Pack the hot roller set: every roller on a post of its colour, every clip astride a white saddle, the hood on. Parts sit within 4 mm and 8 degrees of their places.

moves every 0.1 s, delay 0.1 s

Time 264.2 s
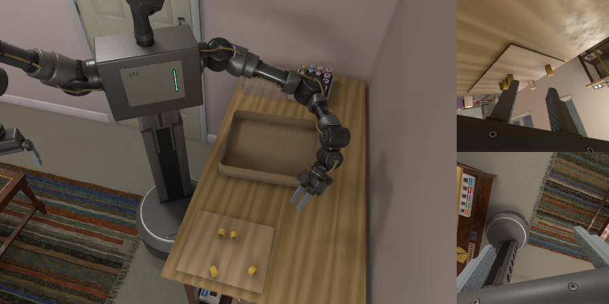C549 R352683393500600500404500471110e318609447 L559763408447565447525452416040e580702509

L424498423482516480500e466517437
L417503438490515484500
L412509455498514486500
L414514471505513486500e456494439
L418514481507513485500e455484442
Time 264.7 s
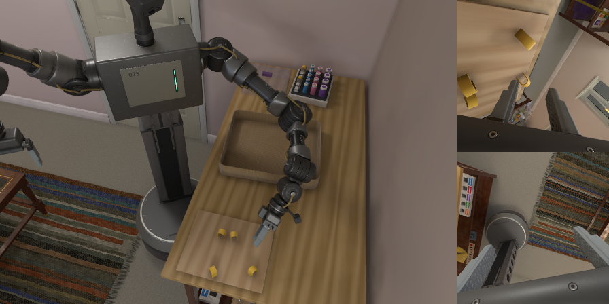C549 R352683393500600500404500471110e318609447 L519765376450570448487435425040e562710477

L429511487507513484500e452480446
L438508491506512482500e450478452
L450504493504511479500e451475459
L467502494502510476500e454471465
L489499493500509473500e460470473
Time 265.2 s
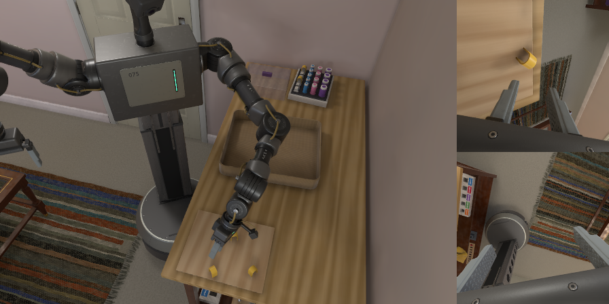C549 R352683393500600500404500471110e318609447 L487770370466587465453452426040e539701451

L513495491498508472500e469468479
L534490490497506472500e480470487
L548487491497505474500e490474493
L553485493497504476500e497478497
L553484494498503479500e500480499
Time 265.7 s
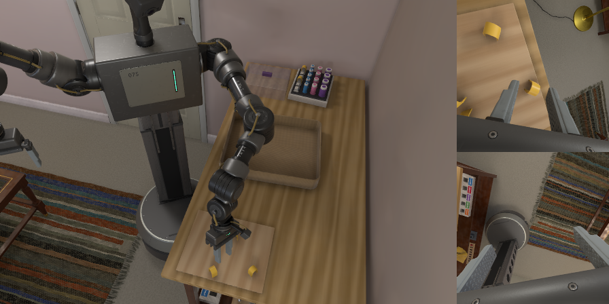C549 R352683393500600500404500471110e318609447 L499766365504593464428478434040e525686441

L548483495498502482500e500482499
L541483496498502484500
L532486498499501487500
L523489499500501491500
L515492499500500495500
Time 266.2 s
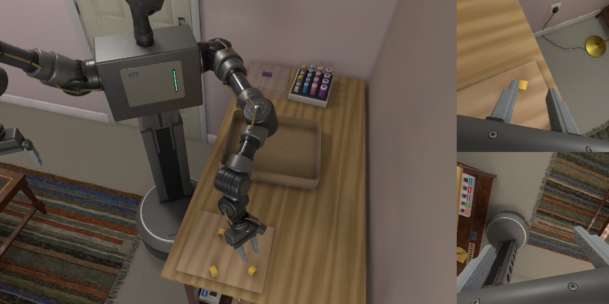C549 R352683393500600500404500471110e318609447 L521759363528588462422498437040e526678441

L507496500499500497500
L502499501
hold
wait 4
L500499502
hold
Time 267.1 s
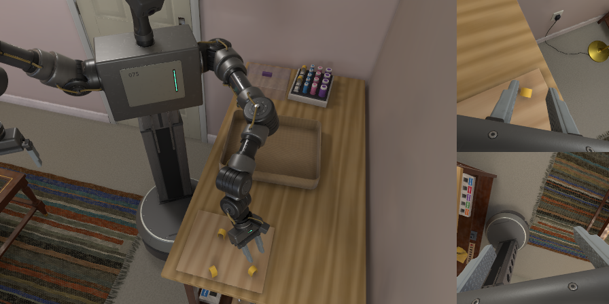C549 R352683393500600500404500471110e318609447 L523757362532586461422500437040e526677441

hold
L500500501
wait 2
L499503502
L499509502498500498500
L499521502495500496500
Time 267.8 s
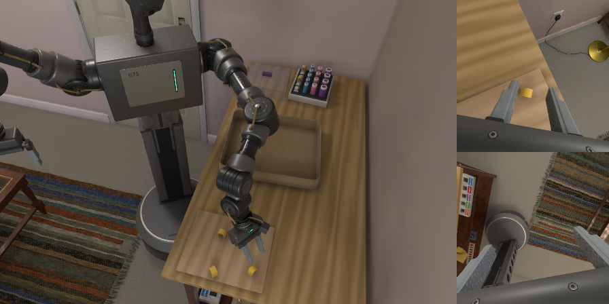C549 R352683393500600500404500471110e318609447 L524758363532586461422500437040e527677441

L499535501493500494500
L500542501491500493500
L500541500491500493500
L500532500493500495500
L499521500495500497500
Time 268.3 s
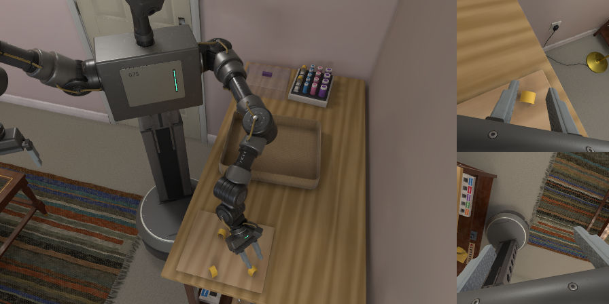C549 R352683393500600500404500471110e318609447 L524774363540578452422500437040e526689442

L500510500497500498500
hold
hold
hold
L499500501
L499504501500502500500
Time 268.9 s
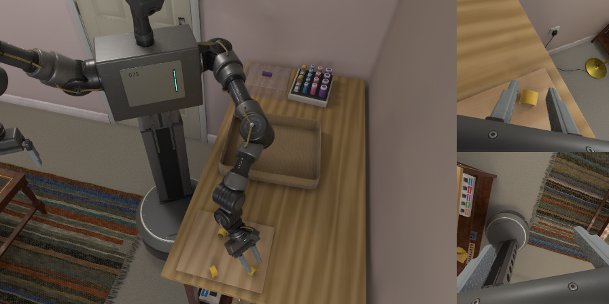C549 R352683393500600500404500471110e318609447 L524780362542574448422500437040e524694442

L499511501500503500500
L500519501
L499524501
L499520501
L500514501
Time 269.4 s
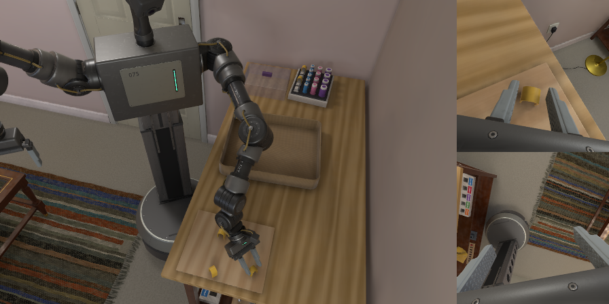C549 R352683393500600500404500471110e318609447 L524787362541575447421500439040e523698443

hold
L499502501
L499499501
hold
hold
L500499501500500500484
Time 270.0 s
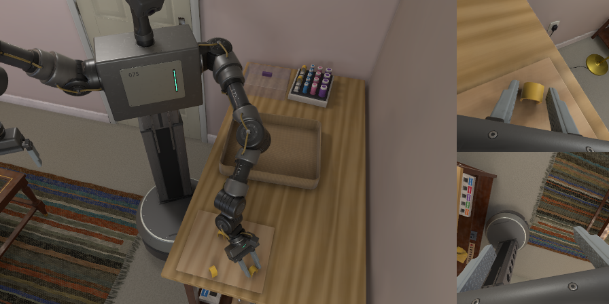C549 R352683393500600500404500471110e318609447 L524791362541574447421500439040e522701443

hold
hold
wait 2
L499500500500500500494
L500496501
L500489502500498500500e500491498
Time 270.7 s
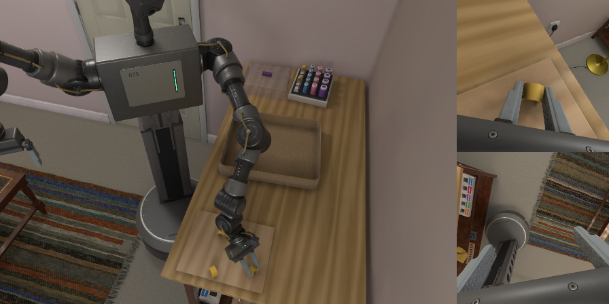C549 R352683393500600500404500471110e318609447 L524791362541575447421500439028e522701443

L504477504499495500500e505483498
L509465508500493500500e509476498
L518457514500490500500
L526455520500489500500
L534460527500488499500
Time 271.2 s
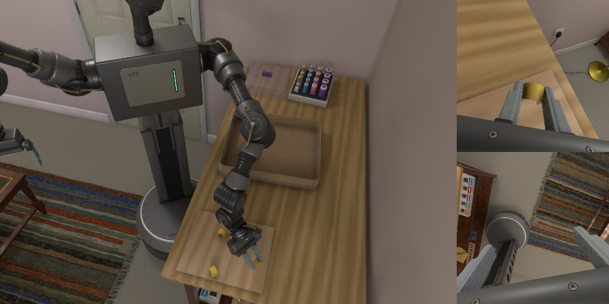C549 R352683393500600500404500471110e318609447 L527778365545574451426500432028e526692443

L541468532501488499500
L545478535501488500500
L547487537500488500500
L549494539500488500500e533494522
L548498539500488500500e531495522
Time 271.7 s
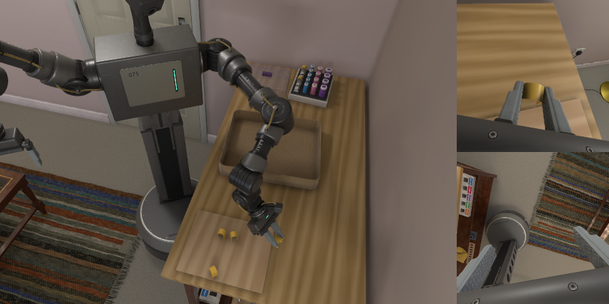C549 R352683393500600500404500471110e318609447 L547764380554574461441500419028e543683450

L548499540500488500500e531496524
L546499541500488500500e529497525
L545499542500488500500e526494525
L545499543501488500500e523490524
L544499543501488500500e522491525
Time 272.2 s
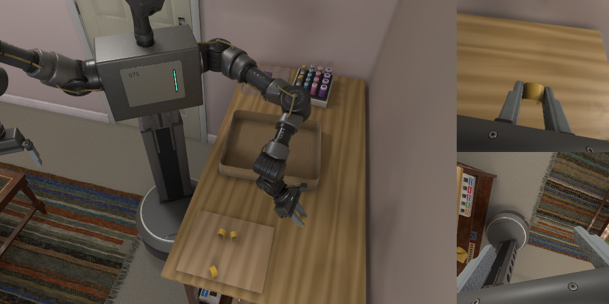C549 R352683393500600500404500471110e318609447 L571764400561574472459499409028e558680462

L543500544500488500500e524495528
L543500545500488499500
L541500546500488500500
L540500548500488500500
L538499549500488500500
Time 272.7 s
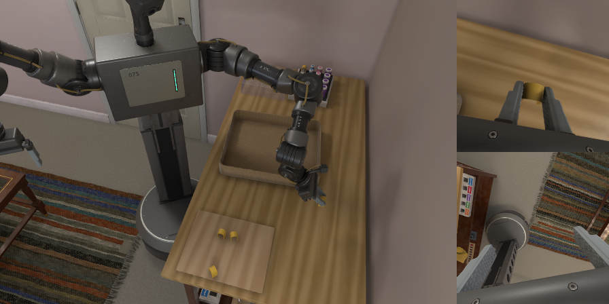C549 R352683393500600500404500471110e318609447 L593764422565574486479500402028e570678477

L536499550500488500500
L534499551500489500500
L532499553500489499500
L530499554501488499500e513497536
Re501499500 L527499555500488500500e511497536
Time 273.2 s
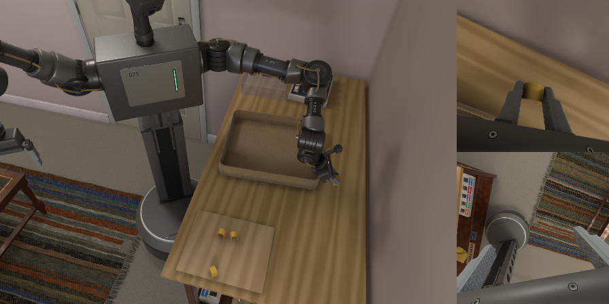C549 R352683393500600500404500471110e318609447 L611764447567574499499500400028e579678496

L525499557500488500500
L521501559500488500500
L519498559500488500500
L516500561500488500500
L513499561500488500500
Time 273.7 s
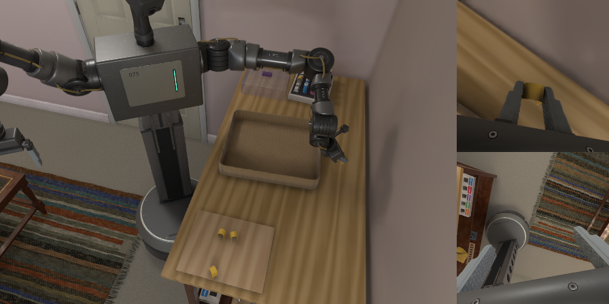C549 R352683393500600500404500471110e318609447 L623764476565574513519500402028e585678516

L509499561500488500500
L506499561500488500500
L503499563501488499500
L501499562500488499500
L498500562500489500500
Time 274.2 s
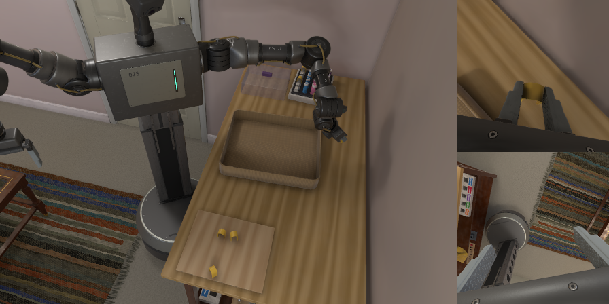C549 R352683393500600500404500471110e318609447 L628764506562574526539500408028e585679538

L495500560500489500500e492501542
Re499500500 L493499559501489500500e491494537
L492499559500489500500
L489499563501488500500
L487498563500487500500
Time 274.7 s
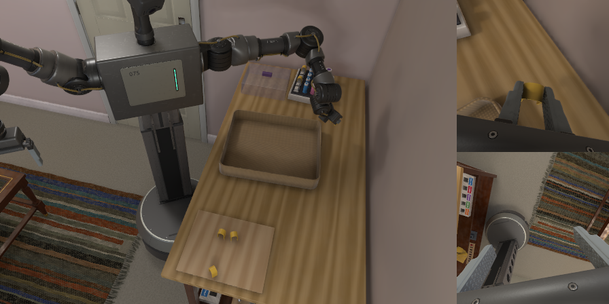C549 R352683394500600500404500471110e318609447 L626764535555575537556500417028e581679558

Re500501500 L485499559500488500500e487482529
L484499561500488500500e487474525
L483499560500488500500e487473522
L483499558500488500500e486476521
L482499558500489500500e485481522
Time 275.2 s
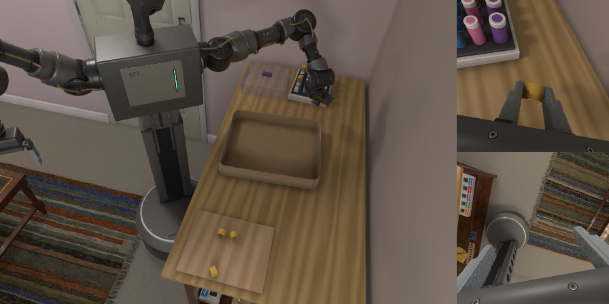C549 R352683393500600500404500471110e318609447 L619764566547574548572500431028e574669573

L480499559500489500500e483485524
L479499559500488500500e481488526
L478500558500488501500e481490524
L478500557500488500500e481492523
L478499557500488500500e480491522
